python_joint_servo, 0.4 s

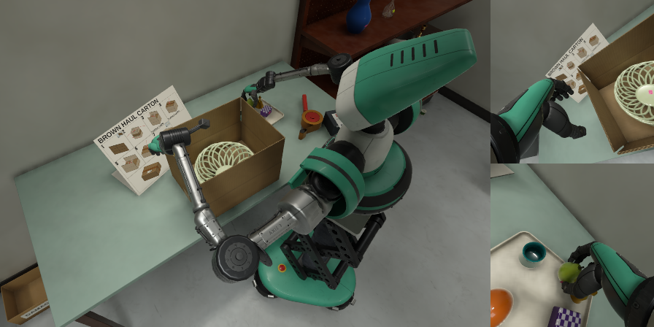R joints 81 36 -109 58 69 -31 41, 660 -268 55, 1 1 -100, 100 0 1, 42, tips 15 18 124, 24 75 125, 6 75 125, -10 40 62, -21 39 56. L joints 105 86 -86 111 86 -69 17, 471 365 359, 1 0 -100, -99 17 -1, 75, tips 15 -1 125, 21 -92 125, 4 -91 126, -13 -93 121, -27 -94 107. Torso joints 330. Base. Camera -81 662 1104, 38 -46 -80, -77 -64 1
right.servo_j([1.420, 0.630, -1.900, 1.018, 1.210, -0.532, 0.720])
right.gripper.move(0.042)
right.move_thumb(0.015, 0.018, 0.124)
right.move_index(0.024, 0.075, 0.125)
right.move_middle(0.006, 0.075, 0.125)
right.move_ring(-0.010, 0.040, 0.062)
right.move_little(-0.021, 0.039, 0.056)
left.servo_j([1.834, 1.502, -1.500, 1.942, 1.503, -1.202, 0.295])
left.gripper.move(0.075)
left.move_thumb(0.015, -0.001, 0.125)
left.move_index(0.021, -0.092, 0.125)
left.move_middle(0.004, -0.091, 0.126)
left.move_ring(-0.013, -0.093, 0.121)
left.move_little(-0.027, -0.094, 0.107)
torso.move(0.330)
base.move(0.000, 0.000, 0.000)

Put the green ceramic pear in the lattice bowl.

right.servo_j([1.567, 0.722, -1.884, 1.179, 1.247, -0.670, 0.704])
right.gripper.move(0.026)
right.move_thumb(0.016, 0.035, 0.121)
right.move_index(0.023, 0.065, 0.124)
right.move_middle(0.006, 0.066, 0.123)
right.move_ring(-0.010, 0.041, 0.058)
right.move_little(-0.021, 0.040, 0.053)
left.servo_j([1.832, 1.500, -1.502, 1.941, 1.501, -1.200, 0.295])
left.move_middle(0.004, -0.092, 0.126)
